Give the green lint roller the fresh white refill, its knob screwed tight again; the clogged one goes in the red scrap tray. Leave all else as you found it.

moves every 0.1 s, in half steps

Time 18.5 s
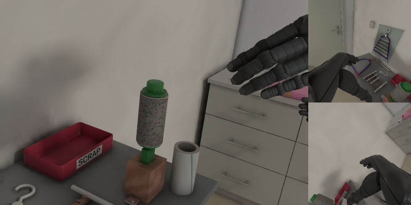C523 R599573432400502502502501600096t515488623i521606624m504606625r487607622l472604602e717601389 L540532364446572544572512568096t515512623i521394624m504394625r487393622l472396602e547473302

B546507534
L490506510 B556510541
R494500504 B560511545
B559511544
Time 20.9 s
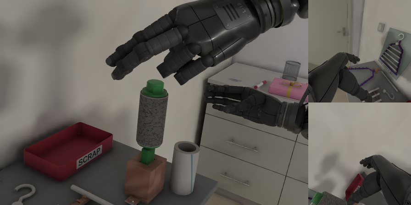C523 R547573440402503483483501598096t515488623i521606624m504606625r487607622l472604602e671601422 L503533362439572533558512581096t515512623i523394624m506394625r490460570l479462567e523473302

Lr500500498l500500492
Lr500500498l500500498
Rr500499500 Lr500500498l500500498
Ri501500500m501500500r500480501l501492504 Lr500500498
Ri502500500m502500500r501448487l503463506 Lr500500498l500500498
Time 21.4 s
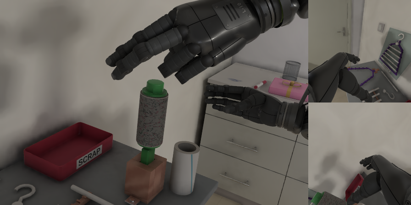C523 R547573440402503483483501598096t515488623i522605624m504606625r487593623l472599605e671601422 L503533362439572533558512581096t515512623i523394624m506394625r490460567l479461562e523473302

Ri502500500r502438457l507439486 Ll500500498
Rr502459447l506447460
Rr502487461l504474456
Rr501499488l500496474
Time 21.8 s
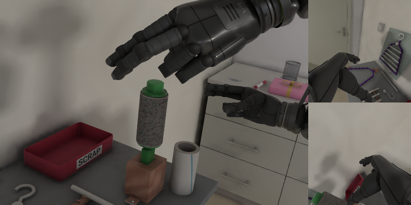C523 R547573440402503483483501598096t515488623i523606624m506606625r490540569l479538567e671601422 L503533362439572533558512581096t515512623i523394624m506394625r490460566l478461560e523473302

Rr500500498l500500492
Rt500502501i500494501m500497500r500500497l501501495 L500500504t500497501i500506501m500503500
R496498498502498496500t500508501i500489501m500492500 L502500514498500494500t500492501i500511501m500508500
R490498494504494490500t500511501i501486501m500488500 L502502530494500488500t500488501i501514501m500512500
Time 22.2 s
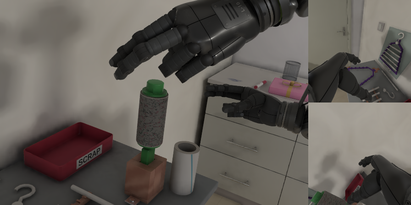C523 R547573440402505482482501598090t515493624i523596626m506601625r490540566l479539560e671601423 L503533364441574532558511581090t515507624i523404626m506399625r490460566l478461560e523473303

R480498488508490480500t500512501i501490500m500488500l500500499 L502506552490502480500t500488500i501512500m500512500
R474500484510488474500t500505500i500496500m500495500 L505510572486502474500t500489500i500511500m500512500
R470498480512486468500t500505500i500498500m501495500 L505512586482502468500t500488500i500511500m500512500
R470498476514482466500t500505500i500498500m500498500 L505514594482502466500t500486500i500512500m500512500
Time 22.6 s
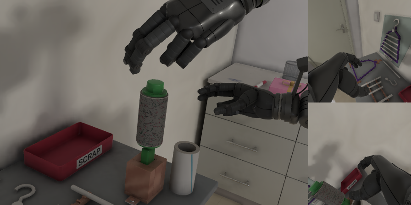C523 R542574436406524475473498596073t515502624i524589626m506591625r490540566l479539560e664599435 L505536378456587524560509579060t515491624i524418626m506415625r490460566l478461560e522472315

R468498474514482464500t500518500i499491500m500491499r500500498l500500498 L507514598482502464500t500488500i500505500m500512500e503502598
R466500474514482464500t500504500i500499500m500498500r499500500l500500499 L507516598482500464500t500496500i500505500m500505500e517494602
R466498474514482464500t500497500i500502500r500500501l500500501 L507514600482500464500t500498500m500505500e521502606
R466496474514482466500r500500501l500500501 L505516600482500464500t500497500e515522608
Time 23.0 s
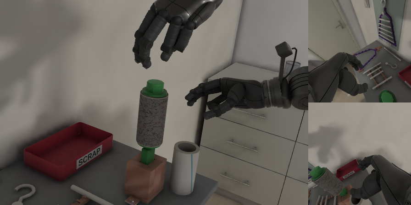C523 R535575431419549467461498592065t515507625i524588626m506588625r490540566l479539560e649595447 L507540397479597511562504578044t515484624i524425626m506424625r490460566l478461560e525472336

R468496476512484468500i500502500 L505514594484500468500t500491499i499505499m500506499r500500499l501500499
R470496476512486470500 L505514586486500470500t500499500i500501500m500501500r500499500
R478498480510488476500 L505510564490498478500t500501500
R486498484506492484500e458480512 L504506544494498486500t500502500
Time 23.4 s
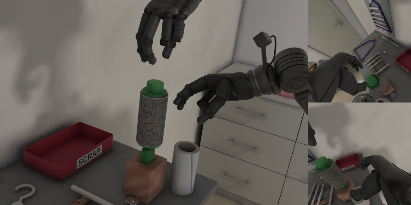C523 R530576427433565464452500588069t515505625i524589626m506589625r490540566l478539560e634590451 L509543413498600501562501579039t515481624i524427626m506426625r490459566l479461559e527480355

Re480488508 L502500520498500494500i500499500
R500496496502498498500 L502500506
Lr500501500
R500496498500500500500
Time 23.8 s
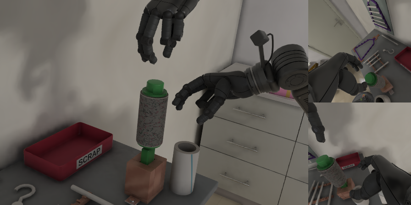C523 R530576426435567464451500587069t515505625i524589626m506589625r490540566l478539560e631588452 L509543415500600500562500578040t515480624i524426625m506426625r490460566l479461559e528481358

hold
hold
hold
L502496498
L502494496
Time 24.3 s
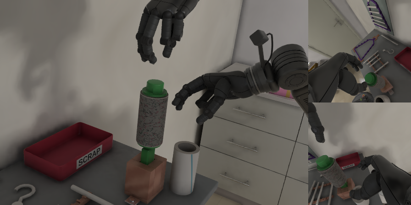C523 R530576426435567464452500587069t515505625i524589626m506589625r490540566l478539560e631589452 L509543415500600500562500578040t515480624i524426625m506426625r490460566l479461559e528481358

hold
hold
hold
L500512498
L500528498
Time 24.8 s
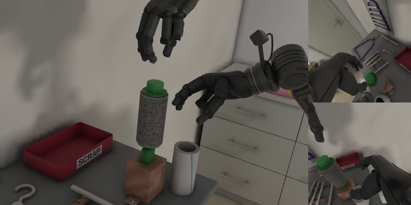C523 R530576426435567464452500587069t515505625i524589626m506589625r490540566l478539560e631589452 L509544415500600500562500578040t515480624i524426625m506426625r490460566l479461559e528481358

L500544496
L498548498
L500544498
L500534498
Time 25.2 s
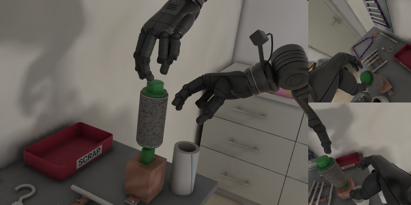C523 R530576426435567464452500587069t515505625i524589626m506589625r490540566l478539560e631589452 L509553415500600500562500578040t515480624i524426625m506426625r490460566l479461559e526486359

L502528498
L502522498
L502512498
hold
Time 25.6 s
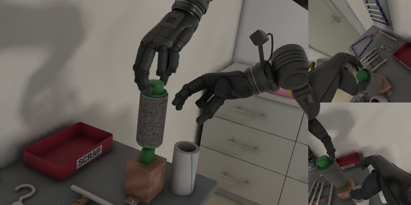C523 R530576426435567464452500587069t515505625i524589626m506589625r490540566l478539560e631589452 L509558414500600500562500578040t515480624i524426625m506426625r490460566l479461559e525488359

hold
Lt500498500i500503500m500503500
Lt500496500i500505500m500505500
Li500505500m500505500
Lt500496500i500505500m500505500
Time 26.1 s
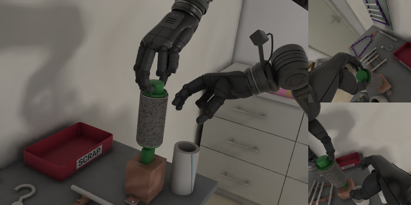C523 R530576426435567464452500587069t515505625i524589626m506589625r490540566l478539560e631589452 L509558414500600500562500578032t515477624i524430625m506430625r490460566l479461559e525488359

Lt500497500i500505500m500505500
Lt500502500i500505500m501500500
Lt499500500i500501500m500501500
Lt501489498i499504499m500505498r500499499l500500499
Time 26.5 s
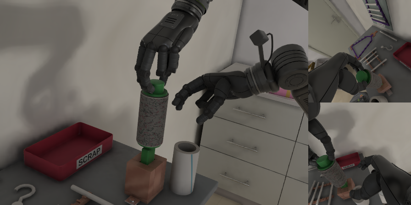C523 R530576426435567464452500587069t515505625i524589626m506589625r490540566l478539560e631589452 L509558414500600500562500578030t515478624i524434626m506432626r490460566l479461559e525488359

Lt502477494i499508497m499511496r500500497l500500498
Li499509497l501500497
L502500498i499510497m500511496r500500497
L502506498t501481495r500500497l501499497
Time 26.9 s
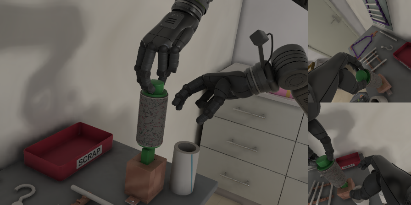C523 R530576426435567464452500587069t515505625i524589626m506589625r490540566l478539560e631589452 L509558414500600500562500578026t516475624i524434625m506433625r490460563l479461556e525488359

L502514498500496500500r500500497
L502520498500484498500t501480494i498510497m499512496r500500497l500500498
R500498498 L502522498500468498500t502477493i498512496m499513495r500500497l500500498
L502524498500460498500t503474492i498513496l500500498
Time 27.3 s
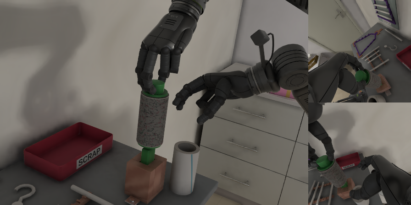C523 R530576426435567464452500587069t515505625i524589626m506589625r490540566l478539560e631588452 L509559414499600501550500586026t513475624i524436624m506433624r490460559l479460553e525490361

L504524498500458498500t504472491m500514495r500499498l500499498
L506522498498458498500
L508522498498458498500r500499499l500499499e506522522
L508522498500456498500
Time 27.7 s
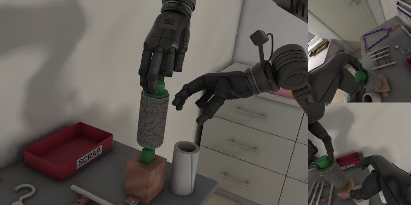C523 R530576426435567464452500587069t515505625i524589626m506589625r490540566l478539560e631589452 L508559414499600500524500597024t508475623i524439624m507433624r491459557l479459552e526493365

L510522498500456498500r499499499l500499499
L510522500500456498500
L510522500500456498500
L510522500502456498500r500498499
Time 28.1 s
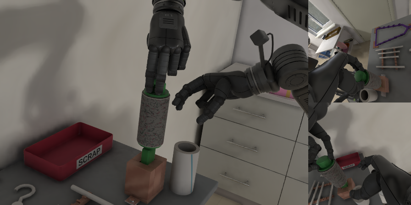C523 R530576426435567464452500587069t515505625i524589626m506589625r490540566l478539560e631588452 L509559414499600500494500600025t509475623i524438624m507433624r490458557l478458551e526496367

L510522502502460498500
L508522502500474498500
hold
L506524502500498498500
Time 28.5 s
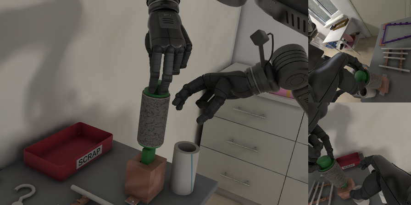C523 R530576426435567464452500587069t515505625i524589626m506589625r490540566l478539560e631588452 L509558414499600500479500598025t511475624i524438624m507433624r490457556l478458551e526498367

hold
hold
L504516502500486498500t506474492i498509497m499513496e500510508
L502510504500474498500t506476493i498508498m499512496e508502508
L500502504500464498500t506477494e510500514
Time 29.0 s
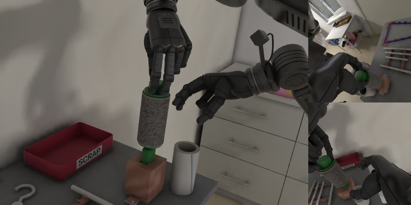C523 R530576426435567464452500587069t515505625i524589626m506589625r490540566l478539560e631589452 L509558414500600500470500596025t511475624i524437624m507433625r490457556l478458551e526498368

L498498504500458500500t506479494i498508498m499512496e510498512
L498496500500442500500
L500496500500424500500t503480494m499511496
L502498498502404500500t502480495e464518460
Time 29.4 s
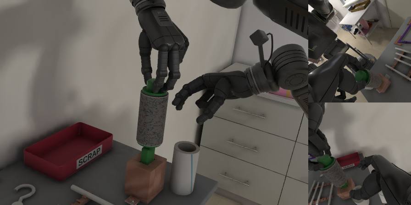C523 R530576426435567464452500587069t515505625i524589626m506589625r490540566l478539560e631589452 L509558415500600500437500578026t513475624i524436625m507433625r490457556l478458551e526499368

L502498498502392500500t501487497i499506498m499508497
L502498496502386500500t501486497i499507498m499509497e445500419
L502498498500386500500t502486497i499506499m500508498
L500498498500384500500
